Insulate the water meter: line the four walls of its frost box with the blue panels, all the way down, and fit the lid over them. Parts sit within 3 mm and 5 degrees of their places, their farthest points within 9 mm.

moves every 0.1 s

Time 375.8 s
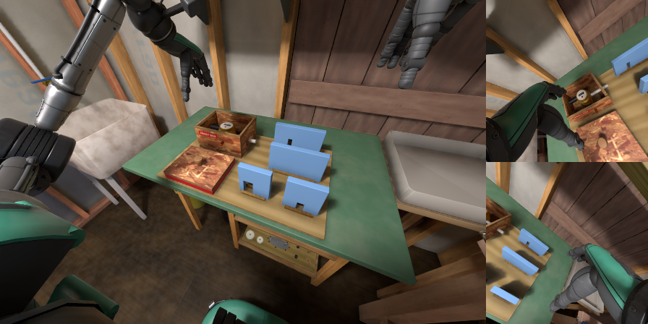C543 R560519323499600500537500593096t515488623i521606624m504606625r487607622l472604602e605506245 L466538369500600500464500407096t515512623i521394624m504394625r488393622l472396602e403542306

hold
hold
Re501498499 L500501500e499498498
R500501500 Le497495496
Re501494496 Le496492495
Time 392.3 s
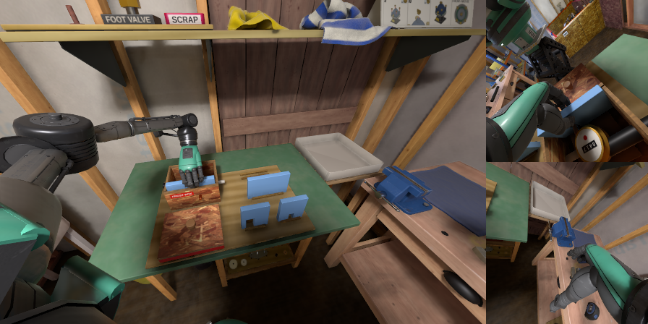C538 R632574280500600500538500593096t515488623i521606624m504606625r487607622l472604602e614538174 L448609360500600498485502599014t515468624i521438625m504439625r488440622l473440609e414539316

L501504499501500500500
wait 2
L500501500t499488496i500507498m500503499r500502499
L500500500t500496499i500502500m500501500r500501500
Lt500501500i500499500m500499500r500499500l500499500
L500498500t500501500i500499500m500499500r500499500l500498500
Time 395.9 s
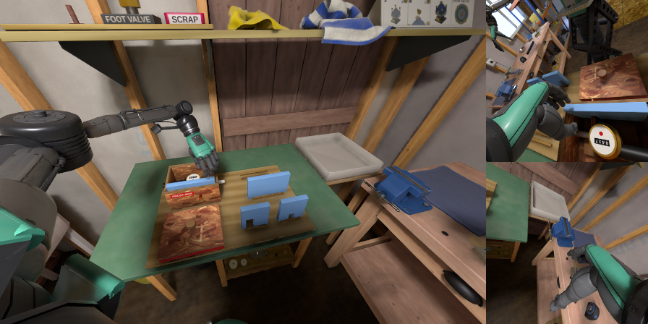C538 R632574280500600500538500593096t515488623i521606624m504606625r487607622l472604602e614538174 L461600367499600501431499572044t515483624i521424626m504423626r487423622l473421609e412537315

L516500501500481500500
L516500501500482499500e492498495
L516501501500482499500e492495494
L516501501501481500500
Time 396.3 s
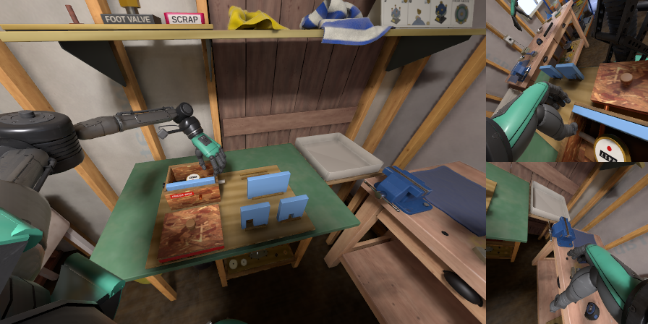C538 R632574280500600500538500593096t515488623i521606624m504606625r487607622l472604602e614538174 L467600368500600500415500553044t515483624i521424626m504423626r487423622l473421609e409536313

L516500501501481500500
L516500501500482499500
L515500501500482499500
L516500501500482500500
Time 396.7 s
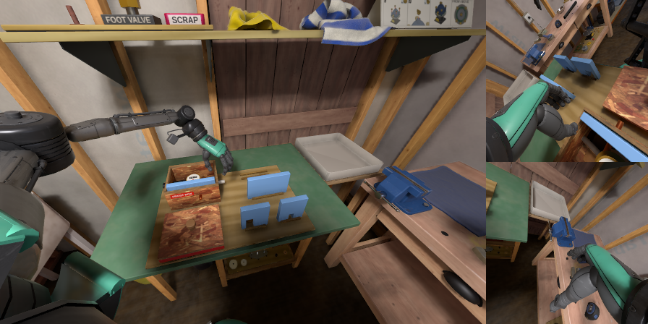C538 R632574280500600500538500593096t515488623i521606624m504606625r487607622l472604602e614538174 L475601368500600500403500525044t515483624i521424626m504423626r487423622l473421609e406536311

L516500501500481500500
L516500500501481500500
L516500500501482500500
L516500501500482500500
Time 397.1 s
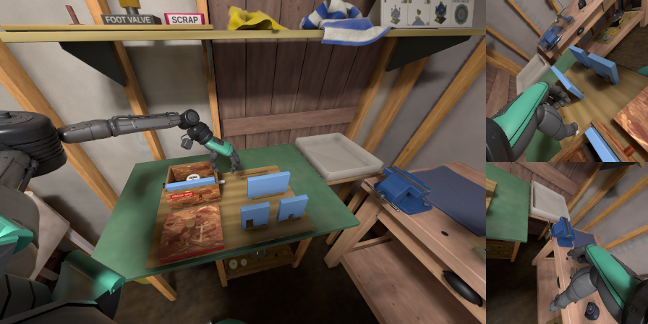C538 R632574280500600500538500593096t515488623i521606624m504606625r487607622l472604602e614538174 L482601368499600501400499497044t515483624i521424626m504423626r487423622l473421609e404535310

L515501501500481500500e501493501
L516500501500481500500e501490501
L516500501500482500500
L516501501500482500500
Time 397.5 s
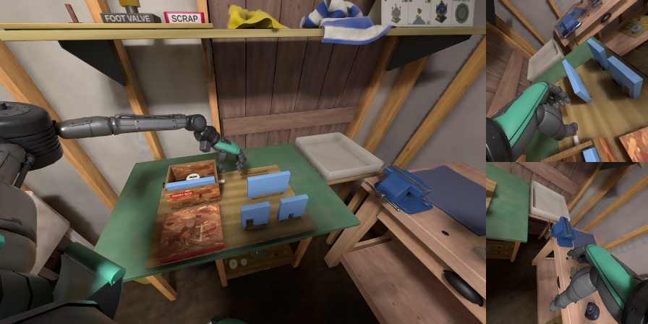C538 R631574279500600500538500593096t515488623i521606624m504606625r487607622l472604602e614538174 L488601369499600500405499470044t515483624i521424626m504423626r487423622l473421609e405532310

L517499501501481500500
L516500500500481500500
L516500500500482500500
L516501501500481500500
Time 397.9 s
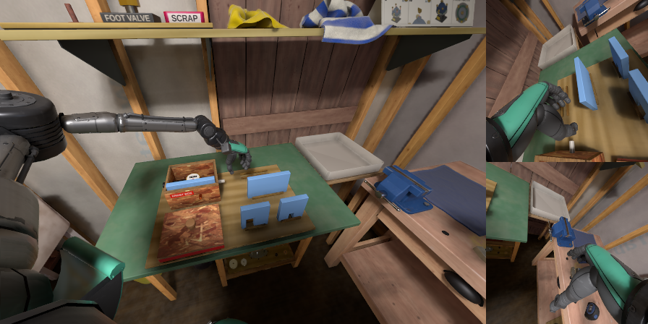C538 R632573279500600500538500593096t515488623i521606624m504606625r487607622l472604602e614538174 L495601369499600500416499445044t515483624i521424626m504423626r487423622l473421609e408528312

L517500501500481499500
L516500501500481499500
L516500501500481500500e517491508
L516500501500481500500
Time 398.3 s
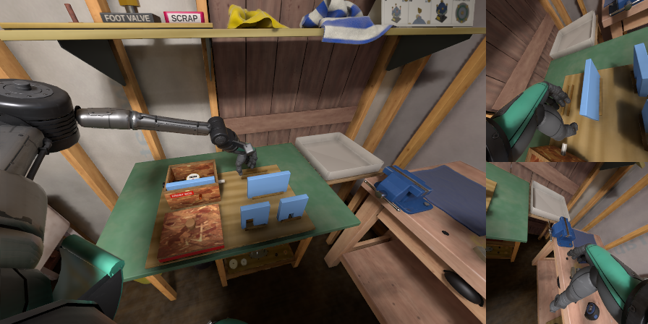C538 R631574279500600500538500593096t515488623i521606624m504606625r487607622l472604602e614538174 L502601370499600499434499425044t515483624i521424626m504423626r487423622l473421609e414525315

L516500501500481500500
L516502501500481500500
L516500501500481500500
L516500501500481500500
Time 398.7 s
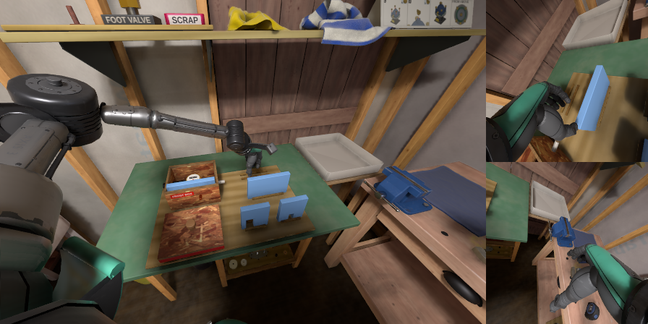C538 R632574280500600500538500593096t515488623i521606624m504606625r487607622l472604602e614538174 L509602370500600499458499409044t515483624i521424626m504423626r487423622l473421609e423525319

L516500501501481500500
L516501501501482500500e528498507
L517500501500482500500e530497506
L517500501500481500500
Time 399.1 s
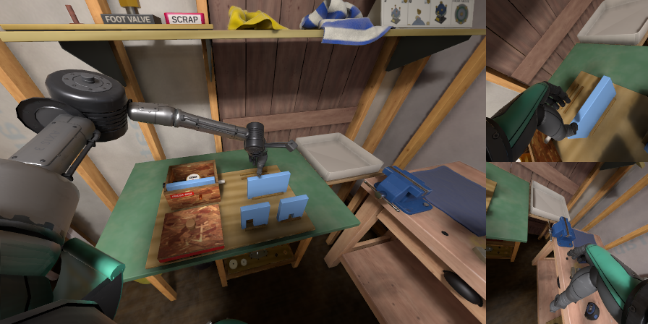C538 R632574279500600500538500593096t515488623i521606624m504606625r487607622l472604602e614538174 L516602371500600500484500401044t515483624i521424626m504423626r487423622l473421609e435524322

L516500500500481500500
L515500501500482500500
L514502501500484500500
L513503500500486500500
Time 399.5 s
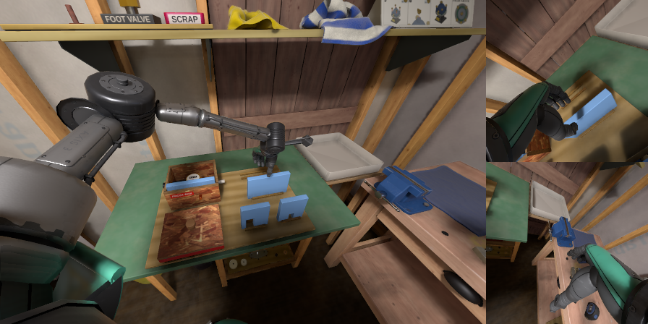C538 R632574279500600500538500593096t515488623i521606624m504606625r487607622l472604602e614538174 L522602371500600500511499401044t515483624i521424626m504423626r487423622l473421609e447526323

L509505500500490500500
L505507500500494500500
L502505500
hold
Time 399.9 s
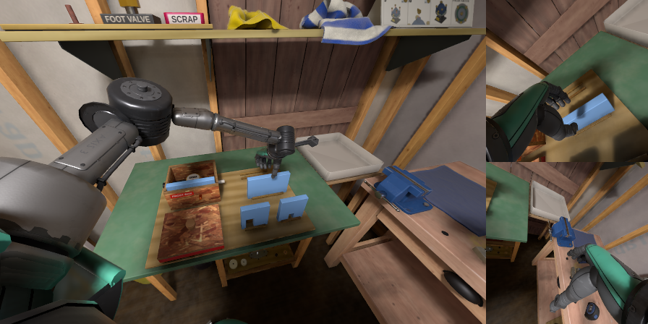C538 R631574279500600500538500593096t515488623i521606624m504606625r487607622l472604602e614538174 L525605371500600499521499402044t515483624i521424626m504423626r487423622l473421609e453528323

L499500500500500500500
hold
hold
hold
L500505500t500495500i500506500m500506500r500506500l500506500e503500500
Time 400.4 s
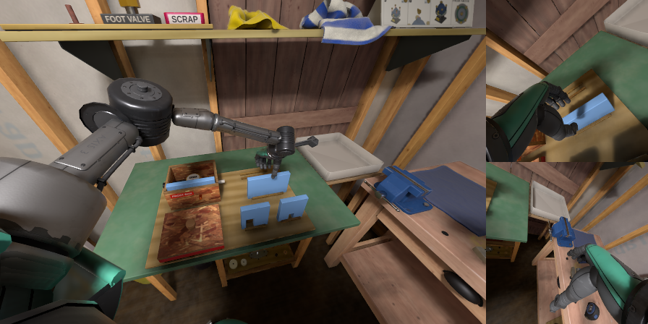C538 R632574279500600500538500593096t515488623i521606624m504606625r487607622l472604602e614538174 L525605371500600499521499402044t515483624i521424626m504424626r487423622l473421609e453528323

L499510500t500490500i500512500m500512500r500512500l500511500e504501500
L499514499t500489501i500513500m500513500r500513500l500512500
L499515499t500490500i500506499r500506500l500511500
L500513499t500496500i500506500m500506500r500506499l500505500
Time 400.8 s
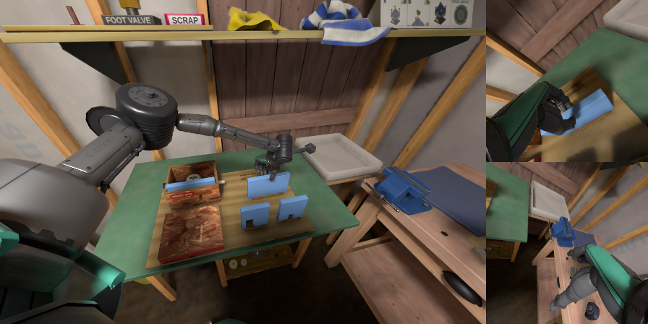C538 R632574280500600500538500593096t515488623i521606624m504606625r487607622l472604602e614538174 L525611371500600499521499402019t515471625i521437625m504437626r487436622l473436609e454530323

L500510500501500500500t500496500l500503500
Lt500500499i500499500m500501500r500504500l500502500
L499502499t501489497i499503498m500502499r500504500l500505500
Lt502481494i499507497m500504498r500502499l500504500
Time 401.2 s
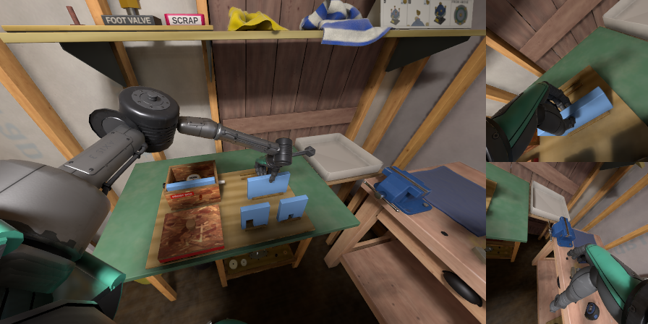C538 R632574280500600500538500593096t515488623i521606624m504606625r487607622l472604602e614538174 L525613371500600500521500402016t515470624i521438625m504439626r487440622l472439609e454531324

Lt502480494i499509497m500505498r500503499
Lt502480493i500510497m501507497l500502500
L499499500t502481494r501503499
L500492500t502482494i500509497
L500483501t501483495m500506498
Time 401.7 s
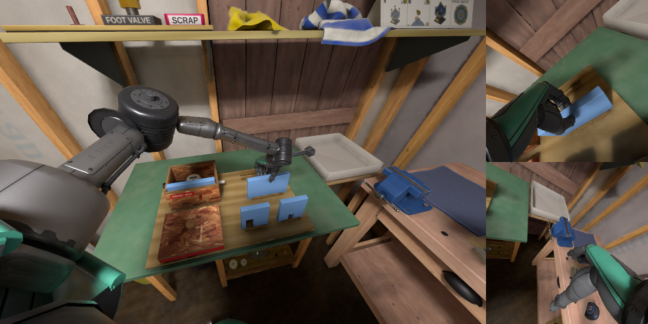C538 R632574280500600500538500593096t515488623i521606624m504606625r487607622l472604602e614538174 L525612371500600500521500402014t515468624i521439625m504439625r488439622l472442609e454531324

L500471501t501484495i500507498m500505498
L499463500t500485495l500501500e494481498
L495459501t500486496r500502499e490478497
L490459502t500487496i499507498
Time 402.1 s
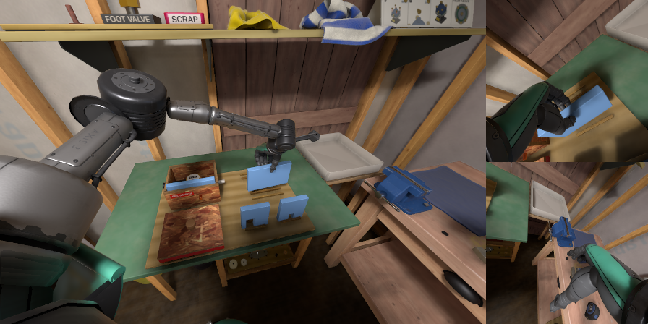C538 R631574279500600500538500593096t515488623i521606624m504606625r487607622l472604602e614538174 L524597371500600500521500402014t516468624i521439625m504439625r488440621l473443609e451523323

L481461504t500488496m500504498r500501500
L472465506m500504499
L463473509t499489497i500506498
L457480510500501500500r500502499e461491492
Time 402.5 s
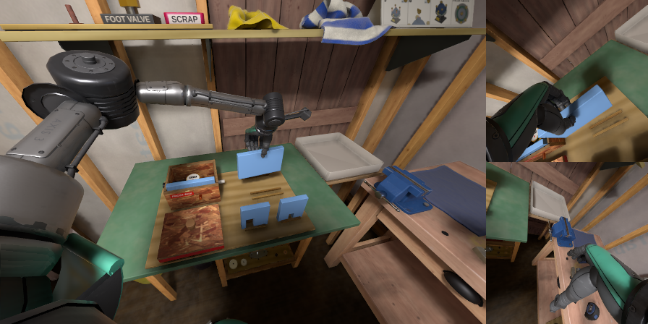C538 R632574280500600500538500593096t515488623i521606624m504606625r487607622l472604602e614538174 L513583373500600500521500402014t516468624i521438625m504439626r488440622l472443609e438518321

L451488511i500507498m500504498e458496490
L449493511i500506498e457500488
L447497511e458504486
L448496512500501500500e460505484
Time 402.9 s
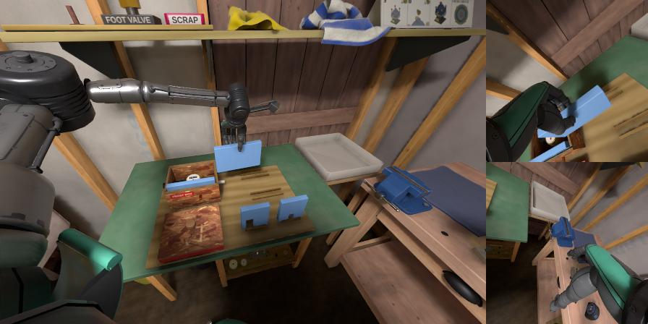C538 R632574280500600500538500593096t515488623i521606624m504606625r487607622l472604602e614538174 L494580378500600500520500402015t516469624i521439625m504440625r488440621l473443609e420517316

L448498512e462509483
L448496512e464509481
L447496511e467509480
L447497511500501500500e470511480
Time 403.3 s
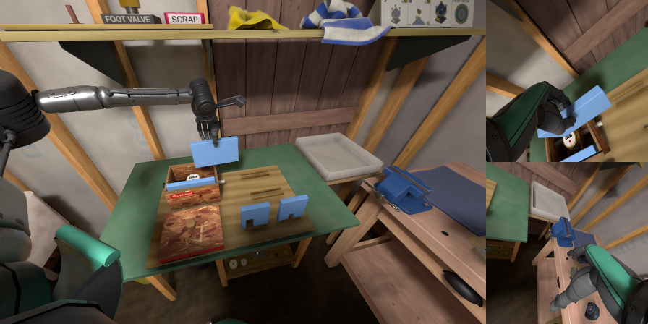C538 R632574279500600500538500593096t515488623i521606624m504606625r487607622l472604602e614538174 L469578383501600500519500402015t516469624i521439625m504440625r488440621l473443609e405521308

L448497512e473511480
L449498512e477510481
L456505510
L465513507500501501500
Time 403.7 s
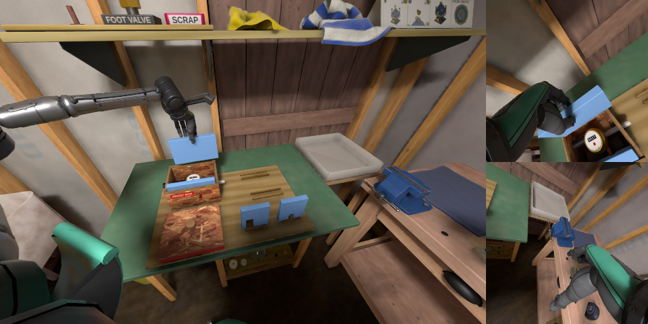C538 R632574280500600500538500593096t515488623i521606624m504606625r487607622l472604602e614538174 L448578388501600500518500402015t516469624i521439625m504440625r488440621l473443609e395526300

L479516504t498488496r500501500
L492514502
L499509501
hold
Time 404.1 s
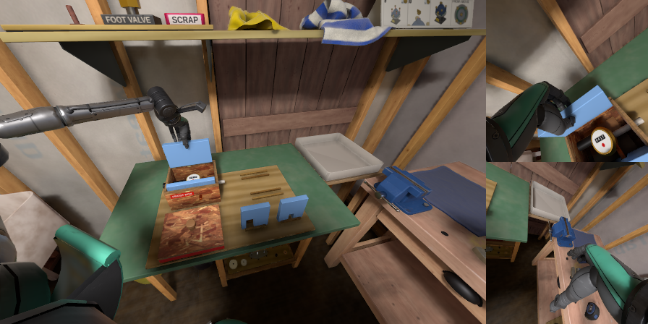C538 R632574280500600500538500593096t515488623i521606624m504606625r487607622l472604602e614538174 L443584390500600500517500401015t515469624i521439625m504439625r487440621l472443609e393528299

Lt499487496r500502499
hold
Li500506498
hold
hold
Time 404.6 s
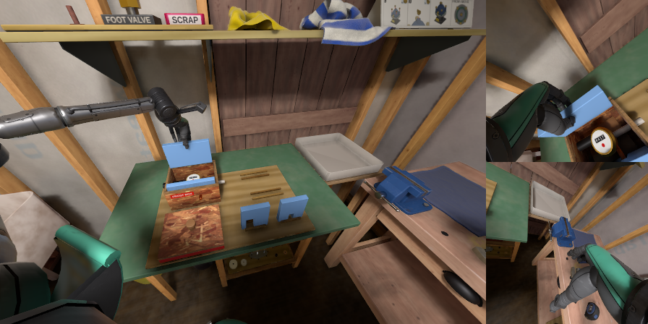C538 R632574280500600500538500593096t515488623i521606624m504606625r487607622l472604602e614538174 L443584390500600500517500401015t515469624i521439625m504439625r487440621l472443609e393528299

L501504498
L502509497
L501514498
L501517499
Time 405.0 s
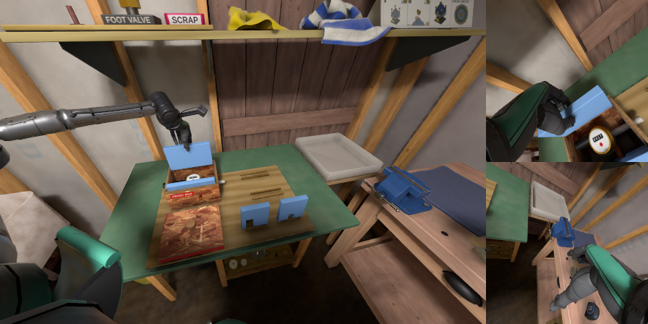C538 R632574280500600500538500593096t515488623i521606624m504606625r487607622l472604602e614538174 L443587389500600500517500401015t515469624i521439625m504439625r487440621l472443609e393529299

L500523500502501500500
L500528500
L499531500502500501500
L499531500
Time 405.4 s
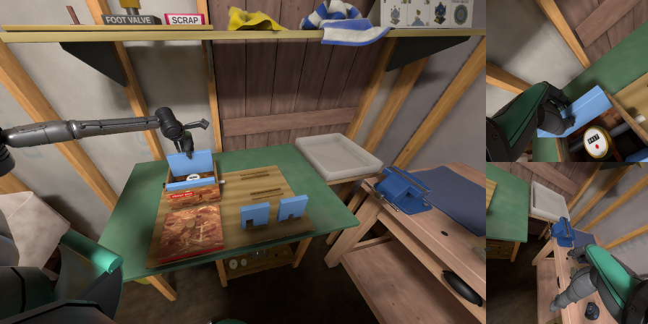C538 R632574280500600500538500593096t515488623i521606624m504606625r487607622l472604602e614538174 L443598389500600503517503401014t515469624i521439625m504440625r487440621l472443609e393531300

L500528501
L500523502t499486496i499507498
L499517502499500499500
L499512502498500499500
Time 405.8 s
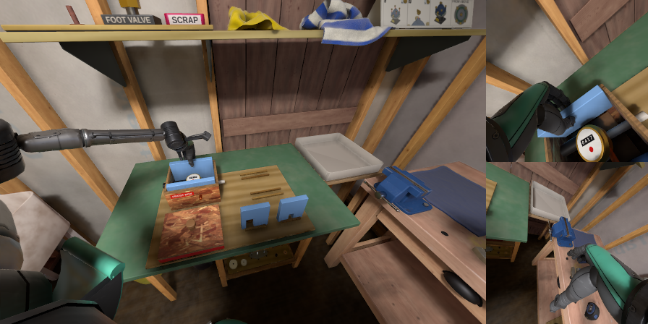C538 R632574280500600500538500593096t515488623i521606624m504606625r487607622l472604602e614538174 L443607390499600503517503401014t515469624i521439625m504439625r487440621l472443609e395533302

L500506501
hold
L500501500
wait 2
Lt499490497i500505498m500503499
L500500500t499497499i500502499m500501499r500501500
Lt500501500i500499500m500499500r500499500l500499500
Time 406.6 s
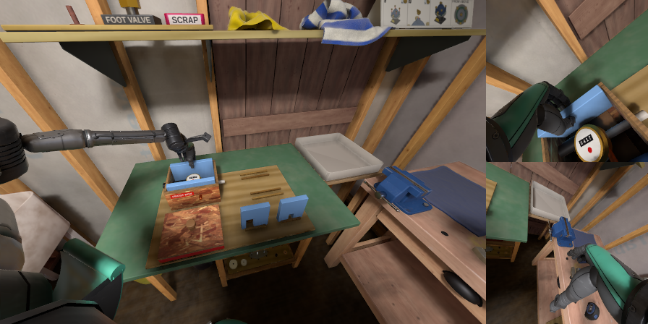C538 R632574280500600500538500593096t515488623i521606624m504606625r487607622l472604602e614538174 L443609390500600501517501401016t515470624i521438625m504439625r487440621l472443609e395533302

Lt500501500i500499500m500499500r500498500l500498500
L500499500t500502500i500498500m500498500r500498500l500497500
Lt500502500i500497500m500497500r500497500l500497500
Lt500505500i500494500m500493500r500493500l500493500
Lt500506500i500493500m500492500r500491500l499487500
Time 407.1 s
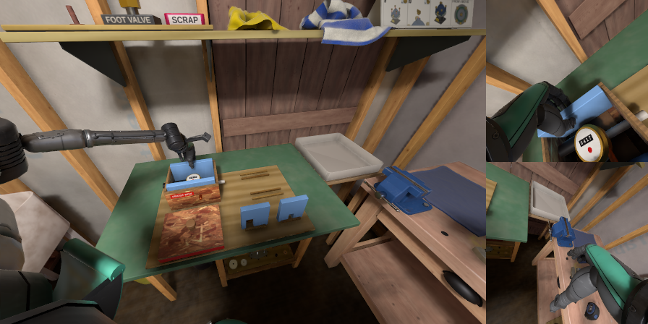C538 R632574280500600500538500593096t515488623i521606624m504606625r487607622l472604602e614538174 L443609390500600501517501401021t515472624i521435625m504436625r487437621l472439609e395533302

Lt500505500
Ll500492500
Ll501497500
hold
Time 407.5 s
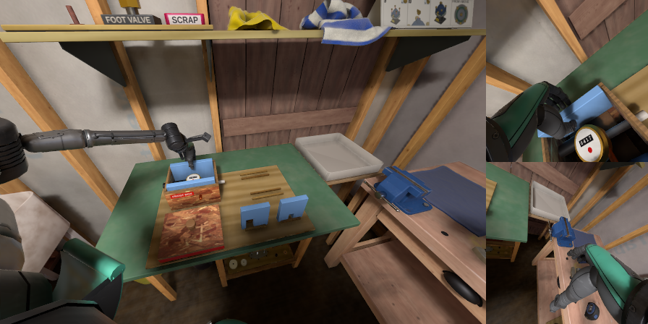C538 R632574280500600500538500593096t515488623i521606624m504606625r487607622l472604602e614538174 L443609390500600501517501401033t515477624i521429625m504429625r487429621l472426609e395533302

L500499500
L500493499
L501486497
L501483494500499499500
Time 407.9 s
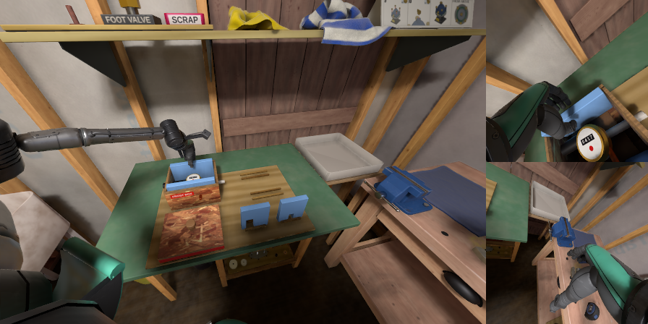C538 R632574280500600500538500593096t515488623i521606624m504606625r487607622l472604602e614538174 L443605389500600501517501401033t515477624i521429625m504429625r487429621l473426609e395533301

L502484490500498499500
L503490485500497500500
L503498483499496500500
L502505489499497500500
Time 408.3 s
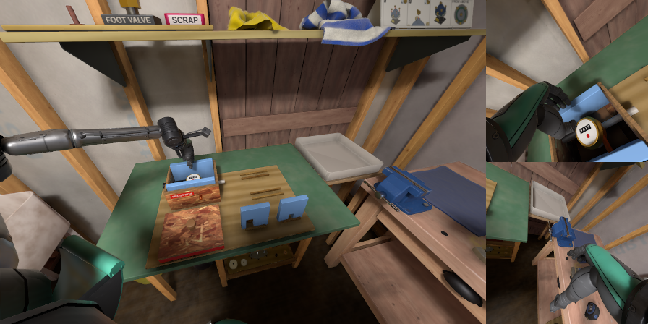C538 R632574280500600500538500593096t515488623i521606624m504606625r487607622l472604602e614538174 L444602383501600501521501402034t515477624i521429625m504429625r487429621l473426609e392533298

L501509498
L499511503
L499509505
L499506503
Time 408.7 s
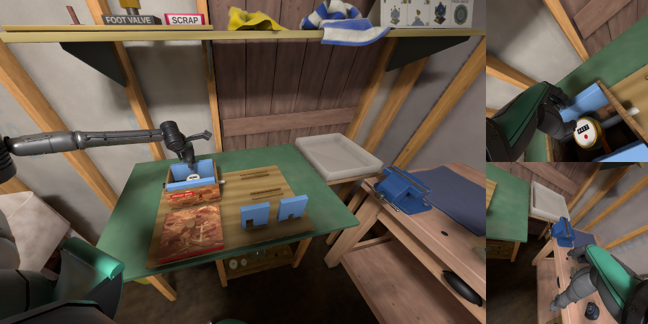C538 R632574280500600500538500593096t515488623i521606624m504606625r487607622l472604602e614538174 L444605384501600502522501402031t515477624i521432624m504431624r487429621l473426609e392534300

Li500497501m501497501
Li501496501
Li501495502
Lm500496502
Li501494502
L500504501t500503500i501490501m500494501r500497500l500497500
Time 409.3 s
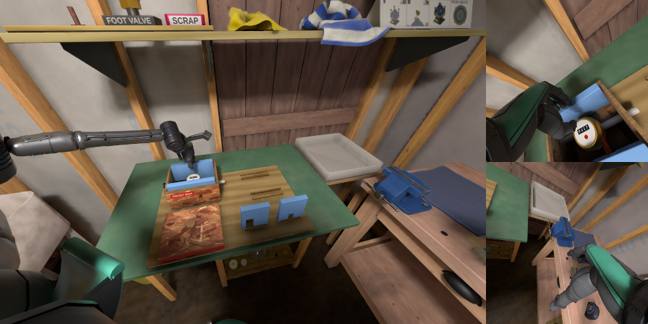C538 R632574280500600500538500593096t515488623i521606624m504606625r487607622l472604602e614538175 L444605385501600502522502402032t515477624i521431625m504429625r487429621l473426609e392534300

L499498501498500500500t500505500i500487501m500491501r500495500l500495500
L501491499497500501500i500487501m500490501
L510486493i500495500m499496500
L522486483i500503499m500502499
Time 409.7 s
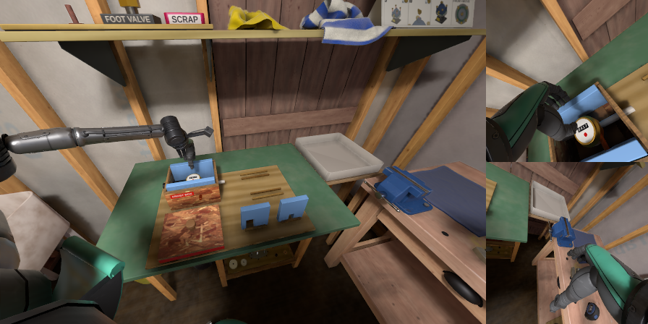C538 R632574279500600500538500593096t515488623i521606624m504606625r487607622l472604602e614538174 L447601382500600499522499402048t515482624i521418626m504420626r487424621l473421609e393533299

L532492475i500505499
L539498471i500504500e510494509
L541501469m500501500e512493512
L541502469e514495514
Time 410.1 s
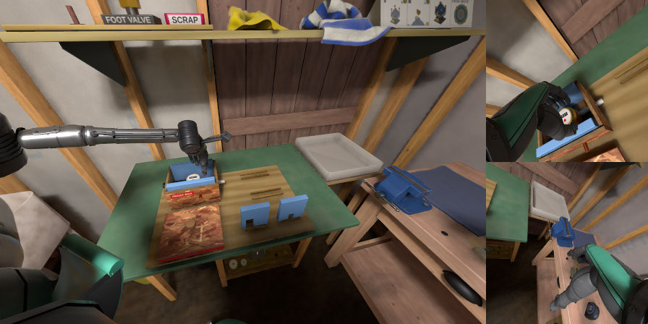C538 R632574280500600500538500593096t515488623i521606624m504606625r487607622l472604602e614538174 L461600371500600500522500402044t515482624i521423626m504423625r487424621l473421609e396531303

L541502469e518494516
L541502470e521493518
L541502469e524495519
L541501469e527494519
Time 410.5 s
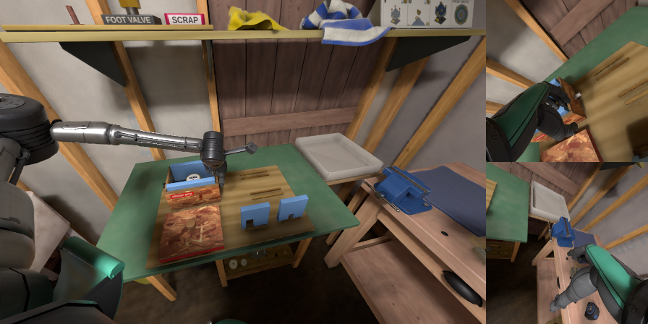C538 R632574280500600500538500593096t515488623i521606624m504606625r487607622l472604602e614538174 L481601356500600500522500402044t515482624i521423626m504423625r487424621l473421609e405529310

L541502469e533494520
L541502470e534496519
Re500498500 L542500470e537496518
L540503470e540501517
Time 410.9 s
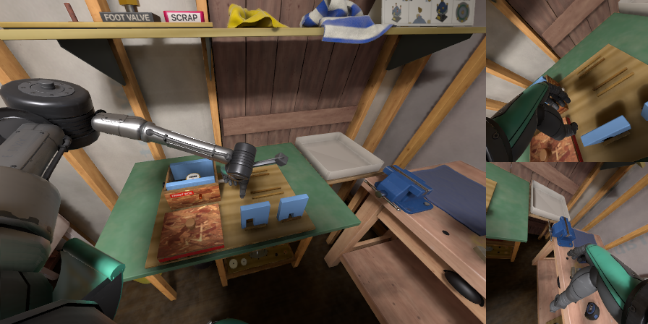C538 R631574279500600500538500593096t515488623i521606624m504606625r487607622l472604602e614538174 L498601343500600500522500402044t515482624i521423626m504423625r487424621l473421609e420527318

Re500497499 L536502473e538500513
L529505477e533502510
L520508484e523506507
L513504491500501499500e514502503
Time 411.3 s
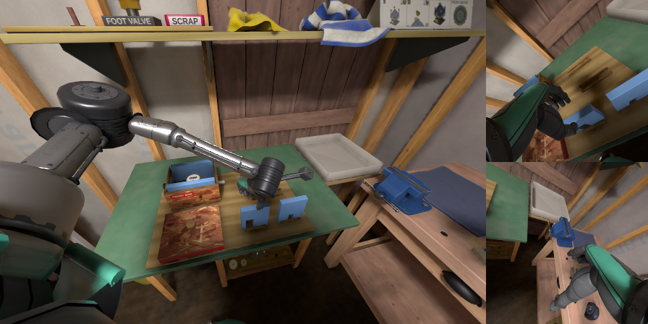C538 R632575280500600500538500593096t515488623i521606624m504606625r487607622l472604602e614538174 L509604335500600500522500402044t515482624i521423626m504423625r487424621l473421609e434528322

L504506496
hold
hold
hold
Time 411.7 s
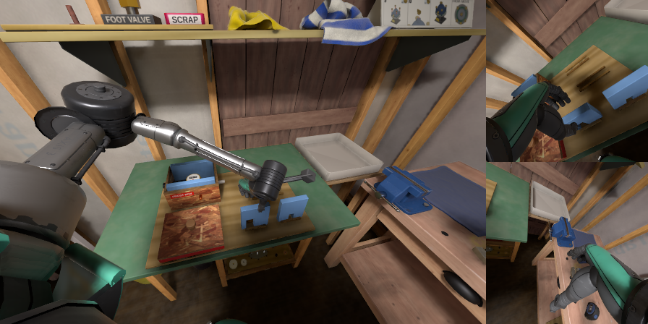C538 R632574280500600500538500593096t515488623i521606624m504606625r487607622l472604602e614538174 L510605334500600500521500402044t515482624i521423626m504423625r487424621l473421609e436528323

hold
L500505500t500498500i500504499m500503500r500503500l500502500
L500511500t500492500i500510499m500508500r500508500l500508500
L500515500t500489500i500512500m500512500r500512500l500511500
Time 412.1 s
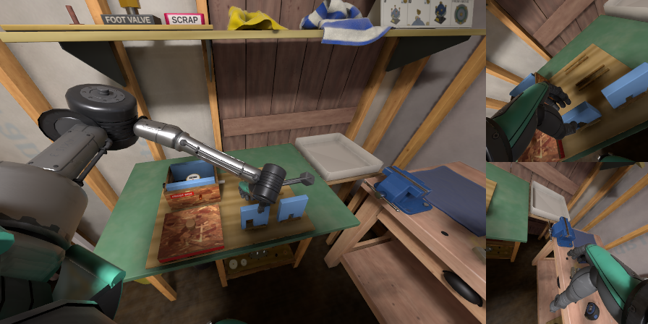C538 R632574280500600500538500593096t515488623i521606624m504606625r487607622l472604602e614538174 L510608334500600499521499402033t515478624i521430625m504429625r487429621l473426609e436530323

L499516501501500500500t500489500i500511500m500512500r500512500l500511500
L499514500t500491500i500504500m500505500r500505500l500505500
L499510500t500497500i500505500m500505500r500504500l500505500
L500505500t500502500i499500500m500501500r500503500l500505500
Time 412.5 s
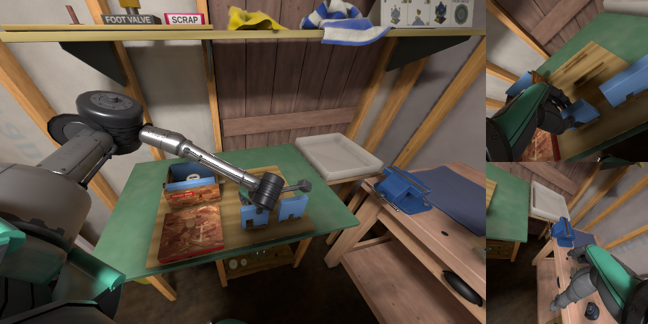C538 R632574280500600500538500593096t515488623i521606624m504606625r487607622l472604602e614538174 L510613334500600500521500402017t515470624i521438626m504438625r487438622l472435609e437533323

Lt501491497i499506498m500503499r501505500l500506500
Lt503479492i499510496m500504498r501503499
Lt503475490i500512495m500506497r501504499
Lt502477492i500512496
L500499500i500513496m500507498l500501500
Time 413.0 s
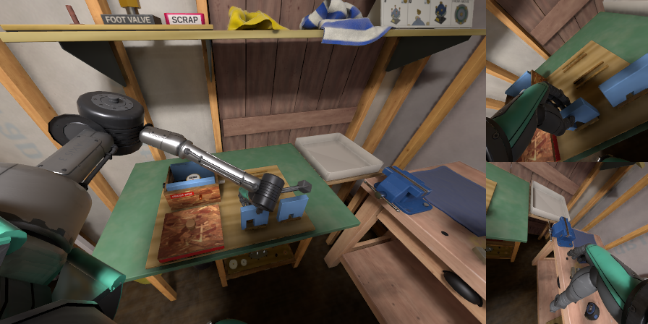C538 R632574280500600500538500593096t515488623i521606624m504606625r487607622l472604602e614538174 L510613334500600500521500402014t515468623i521439625m504439625r488440622l472440609e437533323

L500491500
L500481500500501500500t502479492m500506498e495488499
Re500501500 L500468500500504500500t501481493i499511496e490481497
L500459500500508500500t500483495i499510497m500505498e485478494
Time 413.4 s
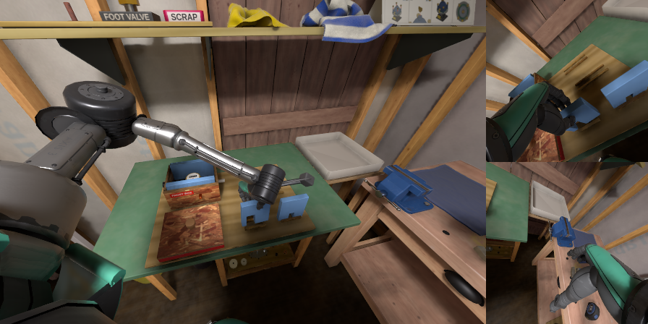C538 R631573279500600500538500593096t515488623i521606624m504606625r487607622l472604602e614538174 L509607334500600500519500402014t516468624i522439625m504439625r488440622l472441609e435528322

Re500496499 L500451501500513500500t500485495i499509497m500504498r500503499
L498454499499517500500t500486496
L496453502500519500500t500487496i499508497m501503498
L492460503500519500500
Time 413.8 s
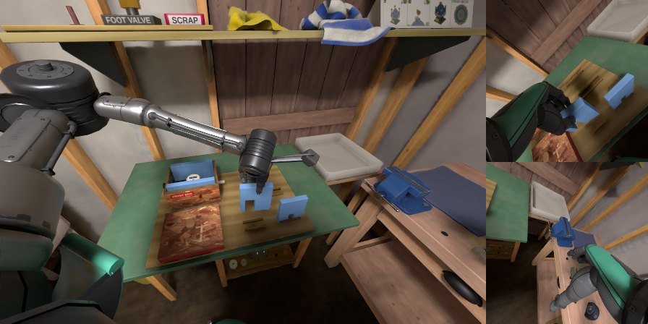C538 R632574280500600500538500593096t515488623i521606624m504606625r487607622l472604602e614538174 L509588334500600500499500400014t516468624i521439625m504440625r488441622l472441609e424520318

L486466507500519500500
L479474510500519500500t499486495i500509497
L471483512500519500500t500484495m500504499
L465489514500519500500i500510497
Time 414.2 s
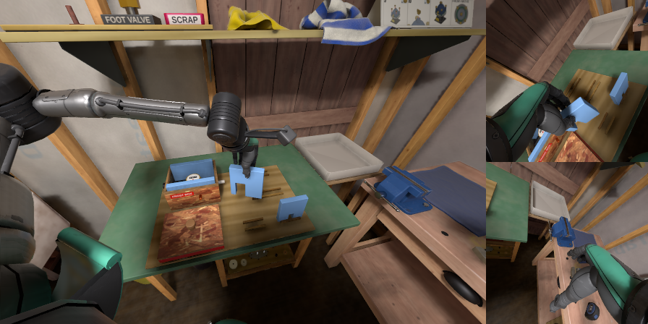C538 R631574280500600500538500593096t515488623i521606624m504606625r487607622l472604602e614538174 L500574338500600500468500405014t516468624i521439625m504439625r488441622l472441609e406521309

L459495517500519500500t500482494i500511496m500505498l500501500
L456499519500518500500m500505498
L454501520500518500500t499483494
L454502519500519500500i499510497
